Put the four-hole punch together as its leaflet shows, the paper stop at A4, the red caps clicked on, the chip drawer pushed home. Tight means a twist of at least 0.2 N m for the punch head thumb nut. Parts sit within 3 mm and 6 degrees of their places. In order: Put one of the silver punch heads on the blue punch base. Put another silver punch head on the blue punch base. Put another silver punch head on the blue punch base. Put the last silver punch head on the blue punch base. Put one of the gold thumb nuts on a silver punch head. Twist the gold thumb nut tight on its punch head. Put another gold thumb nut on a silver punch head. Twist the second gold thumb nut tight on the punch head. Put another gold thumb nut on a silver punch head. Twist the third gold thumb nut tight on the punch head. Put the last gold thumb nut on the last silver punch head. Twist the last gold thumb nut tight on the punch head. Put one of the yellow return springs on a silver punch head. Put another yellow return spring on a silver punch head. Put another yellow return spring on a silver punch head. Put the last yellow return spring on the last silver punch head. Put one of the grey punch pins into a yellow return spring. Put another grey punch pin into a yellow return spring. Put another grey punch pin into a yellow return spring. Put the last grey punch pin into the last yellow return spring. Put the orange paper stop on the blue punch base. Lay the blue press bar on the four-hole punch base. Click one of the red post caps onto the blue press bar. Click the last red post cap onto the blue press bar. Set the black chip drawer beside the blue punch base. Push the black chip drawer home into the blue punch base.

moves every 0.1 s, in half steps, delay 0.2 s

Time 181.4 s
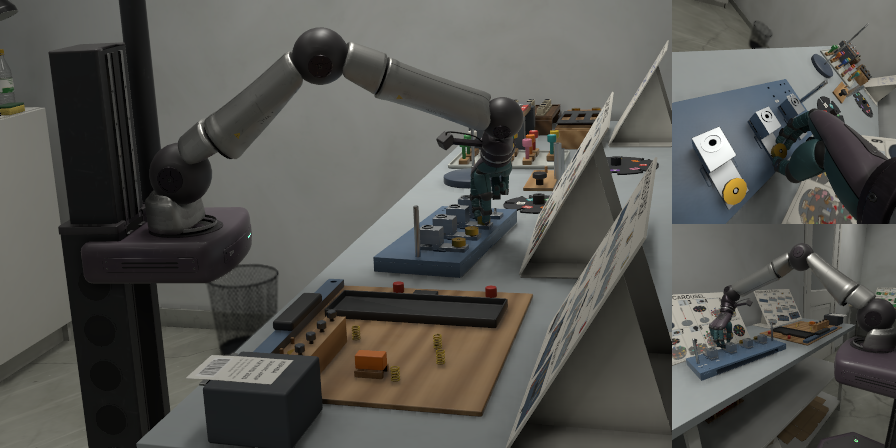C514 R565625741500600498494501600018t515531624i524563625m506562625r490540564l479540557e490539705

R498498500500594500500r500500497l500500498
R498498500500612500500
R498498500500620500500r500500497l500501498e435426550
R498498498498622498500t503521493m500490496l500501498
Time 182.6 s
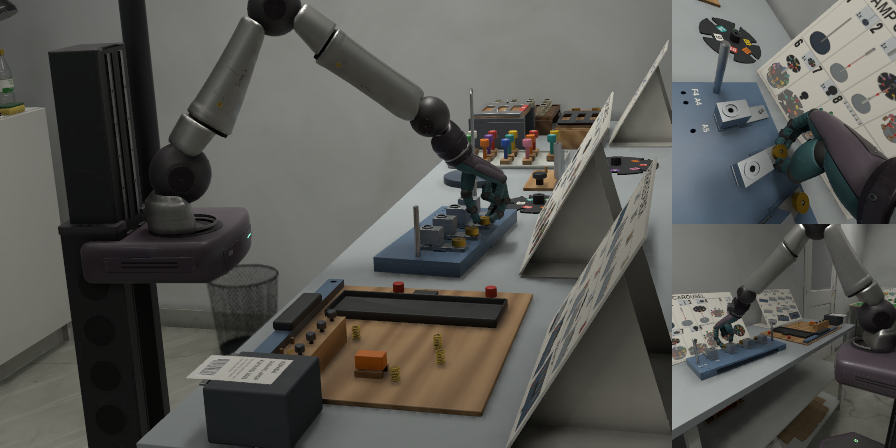C514 R565625742498600500597502524016t510531623i524561624m507563625r490541557l478542551e470519730

Rt511526490
Rt505513496i499495498m499493497
Rt499500500i500501500m500501500
Rt499498500i500502500m500502500
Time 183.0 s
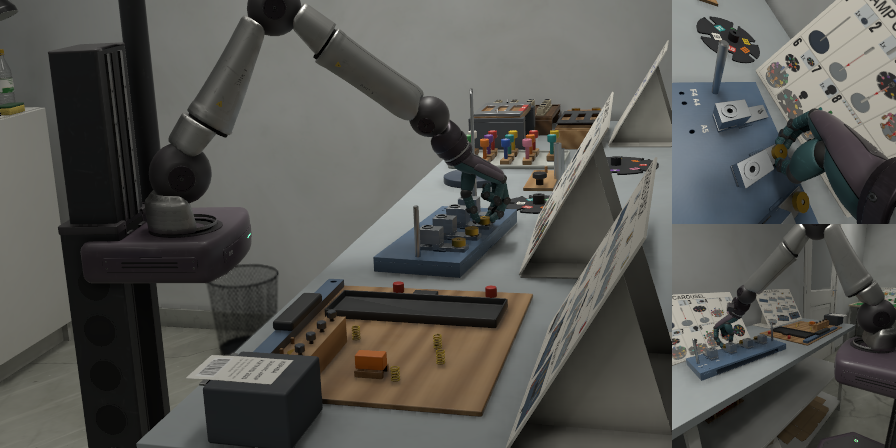C514 R565625742498600500597502523017t511530624i524561625m507563625r490543556l478542551e470519731

R498498498t500496500i500504500m500504500
Rt502495500i500506500m500506500r500498502l500499501
Rt503496500i499506500m499504500r500497504l500499503
Rt503498501i499503501r500498506l501497504
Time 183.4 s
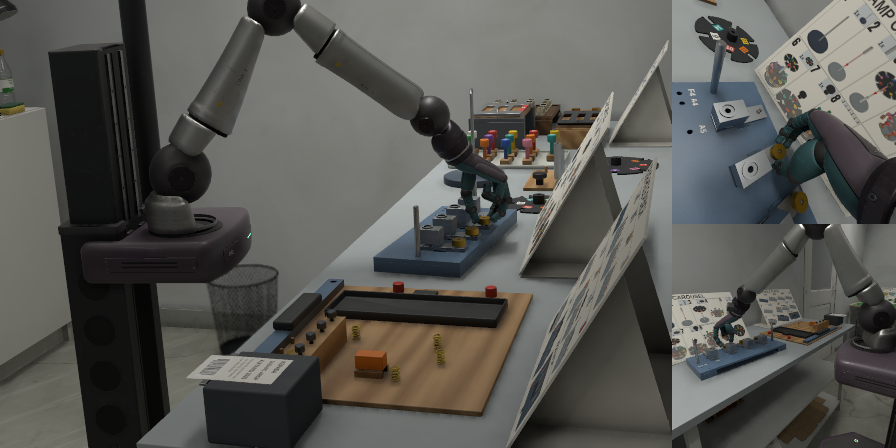C514 R565625741498600500597502523024t510527624i524565625m507566625r490543556l478542551e470519731

Rt503500501l501499505
R496500499500480500500r500500503
R498500500500448500500t501501500r500500502l500500503
R498498498500418500500r500500502e530520392
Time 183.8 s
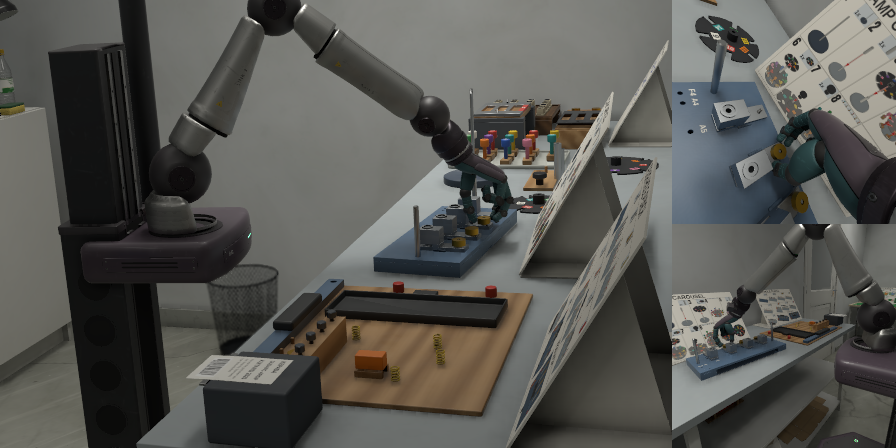C514 R565625741498600500597502523030t514524625i524569626m507569625r490540562l479539556e470519731

R501496496500400498500r500500502l500500502
R498494498502392498500r500500502
R498496500502390498500
R498496498502404498500
